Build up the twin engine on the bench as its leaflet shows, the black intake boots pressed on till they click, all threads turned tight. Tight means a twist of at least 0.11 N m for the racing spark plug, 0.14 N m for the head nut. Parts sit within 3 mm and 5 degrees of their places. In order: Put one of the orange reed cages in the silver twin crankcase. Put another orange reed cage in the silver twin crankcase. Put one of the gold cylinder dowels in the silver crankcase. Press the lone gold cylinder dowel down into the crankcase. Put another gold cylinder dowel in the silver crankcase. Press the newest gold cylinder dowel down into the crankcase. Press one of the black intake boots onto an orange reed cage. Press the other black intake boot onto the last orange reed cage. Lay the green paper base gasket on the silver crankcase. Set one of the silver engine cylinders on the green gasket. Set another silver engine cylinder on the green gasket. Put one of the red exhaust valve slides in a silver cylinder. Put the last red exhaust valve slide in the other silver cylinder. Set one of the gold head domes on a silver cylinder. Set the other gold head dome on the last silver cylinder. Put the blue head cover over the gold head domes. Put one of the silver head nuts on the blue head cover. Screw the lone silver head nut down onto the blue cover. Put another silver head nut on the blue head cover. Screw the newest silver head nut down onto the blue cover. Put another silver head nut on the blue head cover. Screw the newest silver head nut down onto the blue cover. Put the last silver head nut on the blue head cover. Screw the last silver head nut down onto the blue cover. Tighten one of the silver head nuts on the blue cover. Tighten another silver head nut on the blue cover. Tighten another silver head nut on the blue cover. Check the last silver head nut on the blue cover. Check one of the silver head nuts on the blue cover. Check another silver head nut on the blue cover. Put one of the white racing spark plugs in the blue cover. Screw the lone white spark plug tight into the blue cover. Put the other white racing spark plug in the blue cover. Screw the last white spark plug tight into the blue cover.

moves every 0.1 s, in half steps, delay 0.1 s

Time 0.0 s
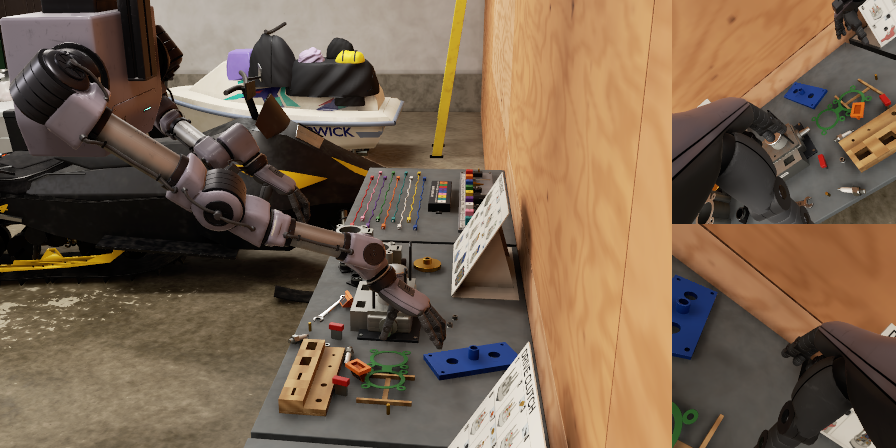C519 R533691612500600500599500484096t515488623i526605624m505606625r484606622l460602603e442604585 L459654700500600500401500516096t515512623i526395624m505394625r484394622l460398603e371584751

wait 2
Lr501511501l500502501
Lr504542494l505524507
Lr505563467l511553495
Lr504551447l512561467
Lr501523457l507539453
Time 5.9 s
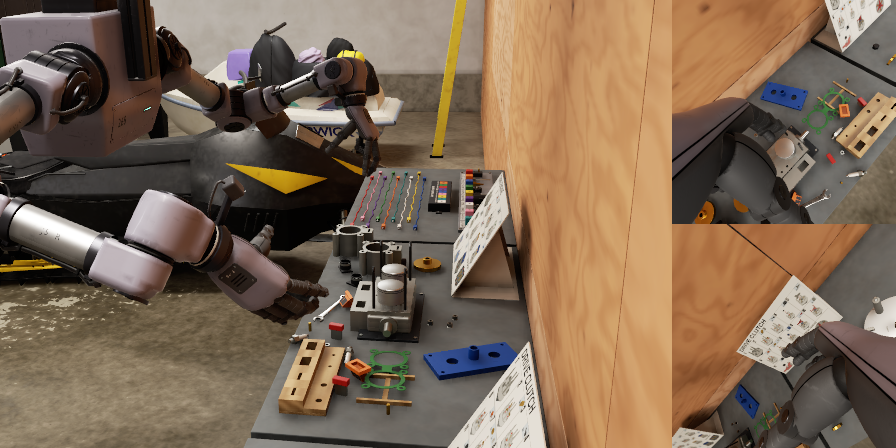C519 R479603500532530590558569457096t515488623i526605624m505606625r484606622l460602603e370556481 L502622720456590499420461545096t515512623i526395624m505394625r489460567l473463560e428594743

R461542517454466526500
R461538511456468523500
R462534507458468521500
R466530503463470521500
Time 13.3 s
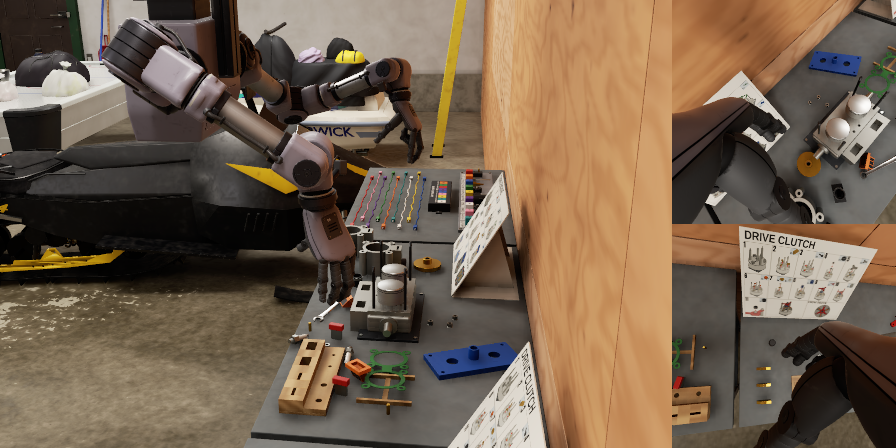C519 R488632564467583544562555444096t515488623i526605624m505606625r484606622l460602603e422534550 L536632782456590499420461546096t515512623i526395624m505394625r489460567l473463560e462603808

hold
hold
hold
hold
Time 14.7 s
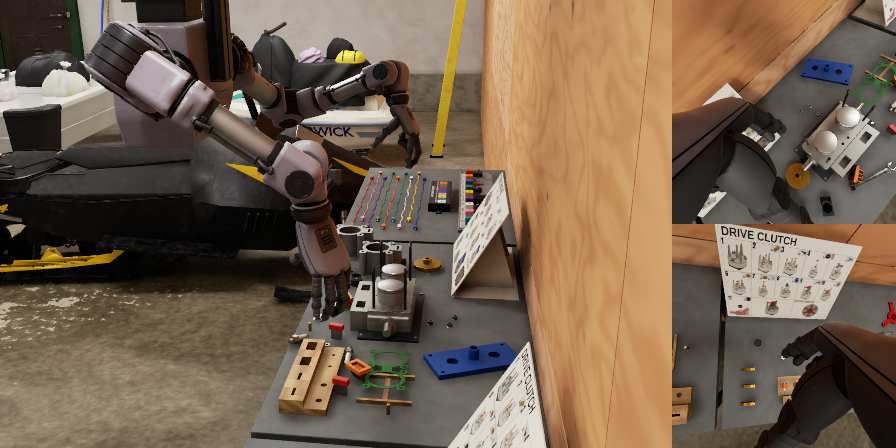C519 R486632549466583544563555444096t515488623i526605624m505606625r484606622l460602603e419534532 L533632767456590499420461545096t515512623i526395624m505394625r489460567l473463560e459603791

B500437501
B500432501
B500432502
B500431502
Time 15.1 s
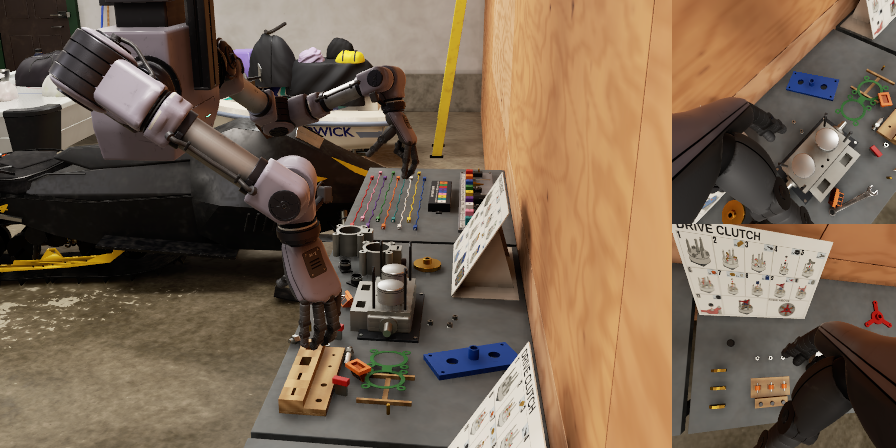C519 R482632523466583544563555445096t515488623i526605624m505606625r484606622l460602603e415534507 L528632741456590499420461545096t515512623i526395624m505394625r489460567l473463560e454603765

B500433502
B500437501
B500442501
B500449501
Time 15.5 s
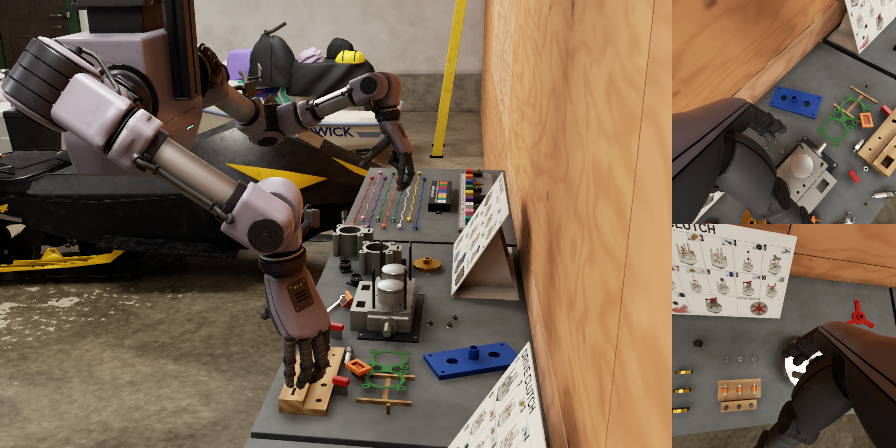C519 R478632495466583544563555445096t515488623i526605624m505606625r484606622l460602603e411534478 L523632713456590499420461545096t515512623i526395624m505394625r489460567l473463560e449603737

B500458501
B500468501
B500479500
B500489500
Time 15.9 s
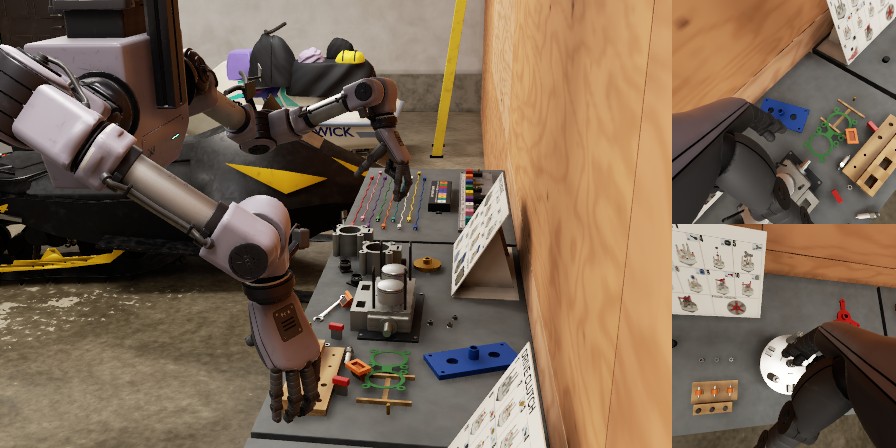C519 R475632476466583544563555445096t515488623i526605624m505606625r484606622l460602603e408534460 L520632695456590498419461545096t515512623i526395624m505394625r489460567l473463560e445603718

hold
hold
hold
hold
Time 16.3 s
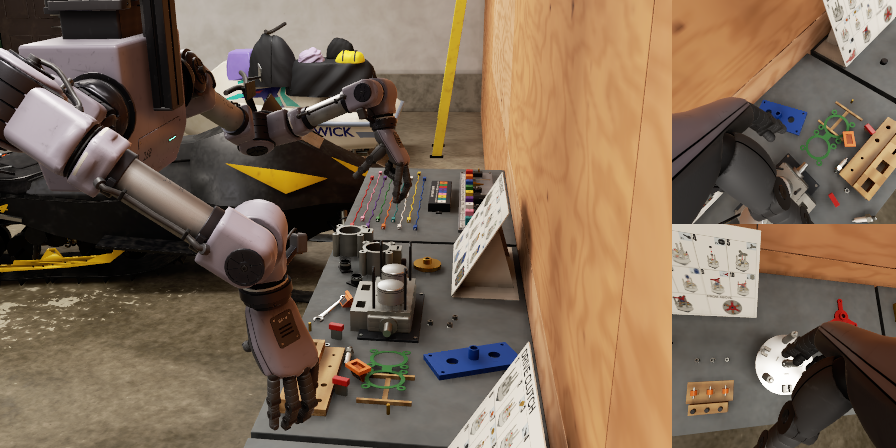C519 R475632474466583544563555445096t515488623i526605624m505606625r484606622l460602603e408534457 L519632693456590499419461544096t515512623i526395624m505394625r489460567l473463560e445603716

hold
hold
L495528484500504494500t500498501i500502501m500502500
L489558467499510488500t500495501i499505501m500506500
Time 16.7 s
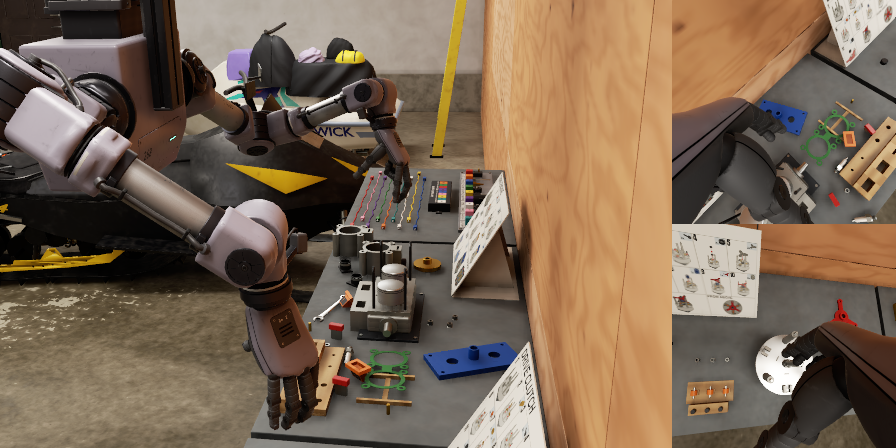C519 R475632474466583544563555445096t515488623i526605624m505606625r484606622l460602603e408534457 L519632693456590499419461544096t515512623i526395624m505394625r489460567l473463560e445603716

L482586451499516486500t500492501i499508501m500509500
L480598443499518482500t500490501i499510500m500510500
L477608440498520480500t500489500i499510500m500511500
L477606442498520480500t500495500i500504500m500505500
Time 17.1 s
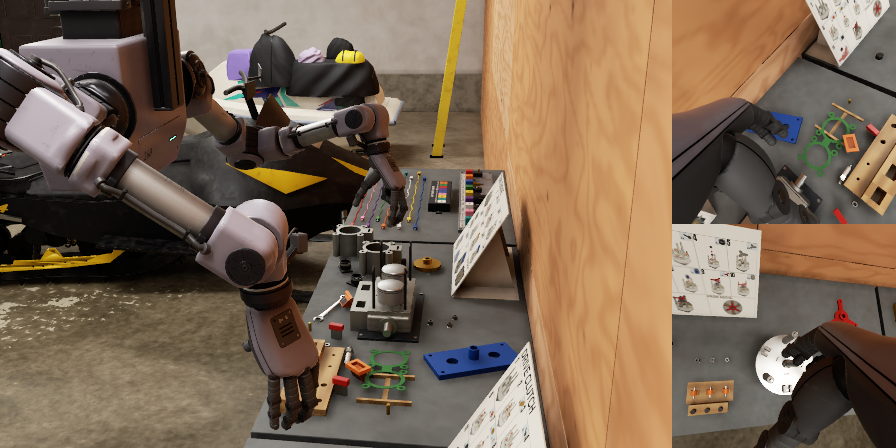C519 R475632474466583544563555445096t515488623i526605624m505606625r484606622l460602603e408534457 L517648683465594502421469553086t515504624i525404626m505403625r489460567l473463560e437613711

L479608439496518480500t500496500i500504500m500505500
L479610439496518480500t500496500r500500499
L479608441497518482500t500486500i499507500m500507499r500500497l500500498
L479610439497518482500t500499500i500501500m500501500r500500499l500500499
